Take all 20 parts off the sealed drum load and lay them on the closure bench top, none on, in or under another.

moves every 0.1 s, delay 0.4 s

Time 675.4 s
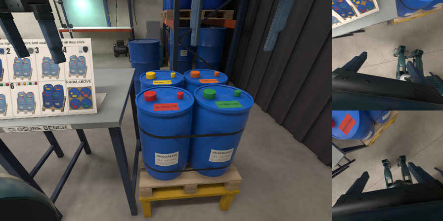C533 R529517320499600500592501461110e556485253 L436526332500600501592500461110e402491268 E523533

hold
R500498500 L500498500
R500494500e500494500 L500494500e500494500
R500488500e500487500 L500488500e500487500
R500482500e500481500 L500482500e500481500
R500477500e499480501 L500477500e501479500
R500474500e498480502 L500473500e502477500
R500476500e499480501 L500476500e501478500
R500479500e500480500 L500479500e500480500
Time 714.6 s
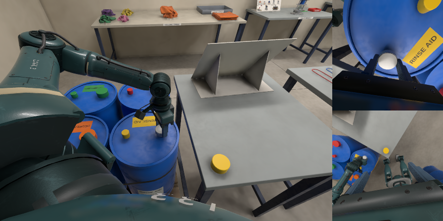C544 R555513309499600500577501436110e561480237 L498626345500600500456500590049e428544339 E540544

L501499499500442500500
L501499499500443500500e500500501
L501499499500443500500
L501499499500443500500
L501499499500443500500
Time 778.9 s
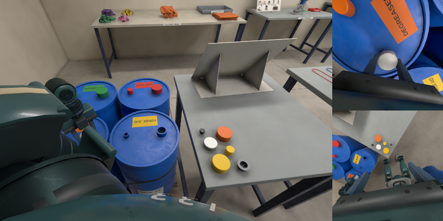C544 R555513309500600500577500436110e561480237 L426625336500600500561500580049e386558274 E540544

hold
hold
L500496500
L500491500
L503484500500501500500
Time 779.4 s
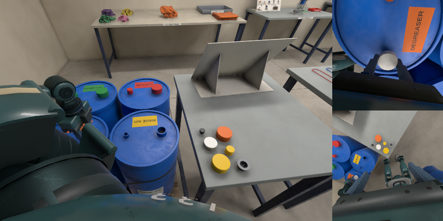C544 R555513309500600500577501436110e561480238 L426623336500600500506500600049e386561273 E540544

L508479499500502500500
L523477498500505500500e501499513
L539479496500509500500e503498526
L550485495500511500500e505494538
L555492495499512500500e507490547
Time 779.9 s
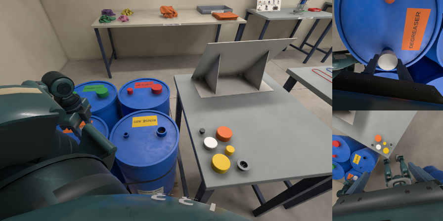C544 R555513309500600500577501436110e561480238 L427619336500600500507500600049e386561273 E540544

L556497495499513500500e512488553
L556499495500513499500e519484556
L557500494500512499500e526480559
L557500494500512499500
L557500495500513499500
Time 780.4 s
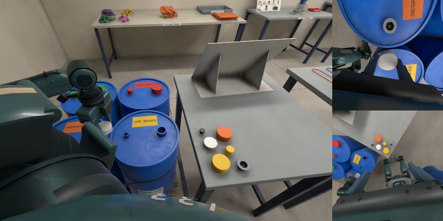C544 R555513309500600500577501436110e561480238 L450611334499600500525500597049e388558289 E540544

L557501494499513499500
L557500495500512499500
L557500495500512499500e564474542
Re501500500 L558500495500512499500
L558500495500513499500
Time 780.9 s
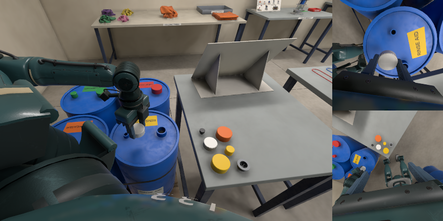C544 R555513309500600500577501436110e561480238 L477611332499600500545500589049e404546321 E540544

L558500496500513499500
L559500496500512499500e564490513
L558500495500512499500e562493507
L558500495500513499500e560496502
L558500495500513499500
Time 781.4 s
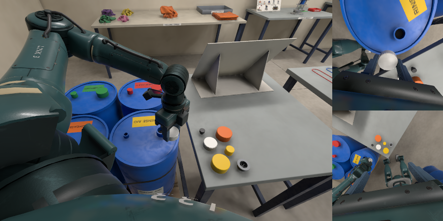C544 R555513309500600500577501436110e561480238 L510611329499600500566500575049e437535342 E540544

L557500496500512499500
L557501496500512499500
L557502495500513499500
L556506495500513499500
L555512496500512500500e551513479
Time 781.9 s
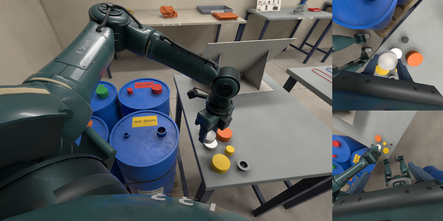C544 R555513309500600500577501436110e561480238 L541611326499600500581500559049e470532345 E540544

L546522497500510500500
L535530498500508499500
L519532500
L506527502501501499500
L500521502
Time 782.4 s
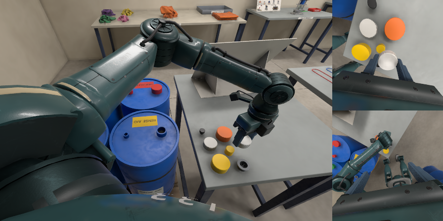C544 R555513309500600500577501436110e561480238 L570615323499600500592501539049e497538338 E540544

L500514501
L500507501
hold
hold
L499502500500500500512
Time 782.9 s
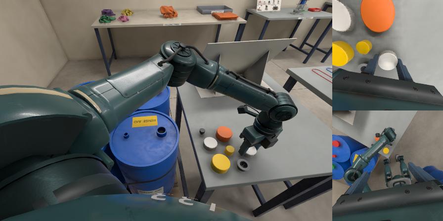C544 R555513309500600500577501436110e561480238 L577628323500600500594500534049e507548332 E540544

hold
hold
hold
hold
hold
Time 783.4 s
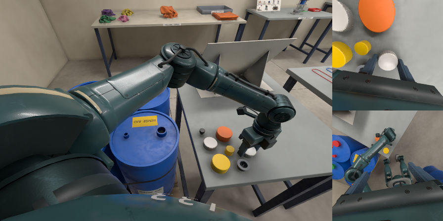C544 R555513309499600500577501436110e561480238 L577629323500600500594500534059e507549332 E540544

L500490500
L499480500
L493468501e490479507
L483462503500501500500e483472511
L467468504500502500500
L454480504500502501497
L446488506500502501500
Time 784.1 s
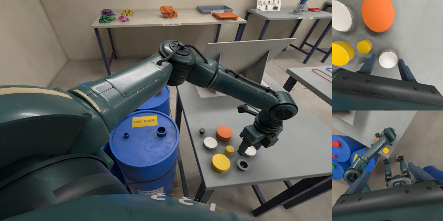C544 R555513309499600500577501436110e561480238 L577627323500600500594500534061e506547332 E540544

L444494506499503501500
L443498505499503501500e449492513
L444500505500503501500
L444501505500503501500
L443501505500503500500
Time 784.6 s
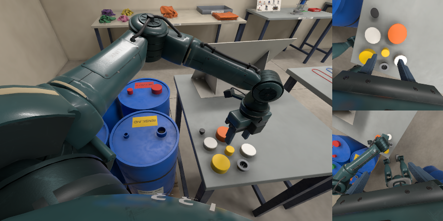C544 R555513309499600500577501436110e561480238 L559611325500600501595499531058e489535341 E540544

L444500505500502500500
L444500505499503501500
L444501506499503501500e440505488
L444501506500503501500e440506482
L445500505500502501500
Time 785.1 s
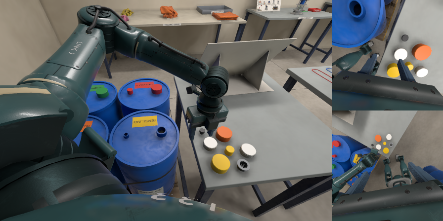C544 R555513309499600500577501436110e561480238 L529611327501600501597499526058e460533346 E540544

L445500505500503501500
L444500505500503501500
L444500506500503501500
L444500506500503501500
L444500506
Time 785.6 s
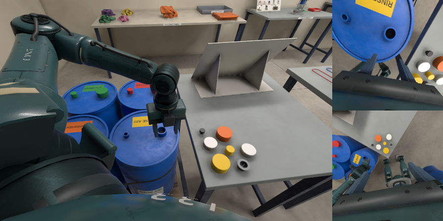C544 R555513309499600500577501436110e561480238 L499611330501600500598499521058e427537338 E540544

L444500506500502501500
L443500507500503501500e470523439
L442501507500503501500e478522440
L443502506500503501500
L445505506500503501500
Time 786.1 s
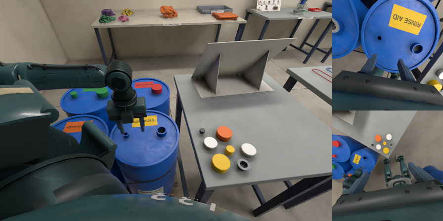C544 R555513309499600500577501436110e561480238 L473610332501600500599499516058e398550312 E540544

L447508506e493503460
L456514506500502501500e496504470
L468519504e499503482
L483519502
L493515501
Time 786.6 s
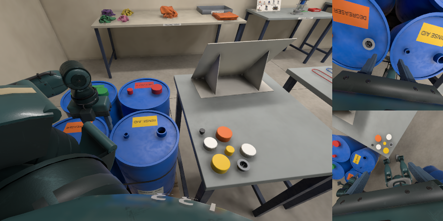C544 R555513309499600500577501436110e561480238 L444611334501600500599499511058e387560282 E540544

L498508501
hold
L500500500
hold
L500501500
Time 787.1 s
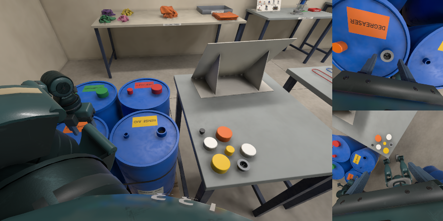C544 R555513309499600500577501436110e561480238 L426620336500600500600500509058e386561273 E540544

L500506500
L499511501
L499511501
L499509500501501500493
L500506500
L500503500500500500493
